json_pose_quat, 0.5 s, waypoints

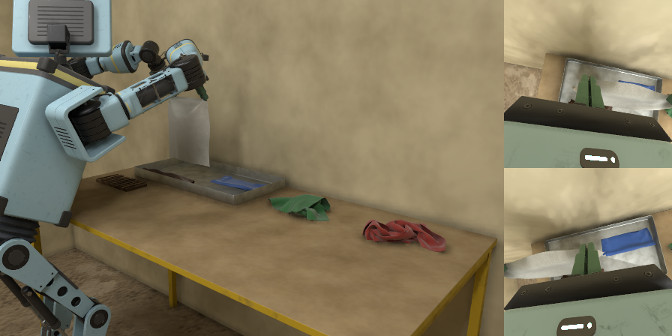R 662 -85 1150, 58 0 -82, -1 -100 0, 3. L 663 101 1151, 57 -2 -82, -1 -100 1, 2. Base. Camera -667 -1492 1366, 73 63 -26, 66 -75 1
{"right": {"position": [0.662, -0.085, 1.150], "rotation": [0.000, -0.953, 0.004, -0.303], "gripper": 0.003}, "left": {"position": [0.663, 0.101, 1.151], "rotation": [0.008, 0.955, -0.003, 0.298], "gripper": 0.002}, "base": [0.000, 0.000, 0.000]}

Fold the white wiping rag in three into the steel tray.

{"right": {"position": [0.677, -0.060, 1.106], "rotation": [0.000, -0.952, -0.002, -0.305], "gripper": 0.005}, "left": {"position": [0.675, 0.127, 1.106], "rotation": [0.003, 0.954, 0.005, 0.301], "gripper": 0.000}}
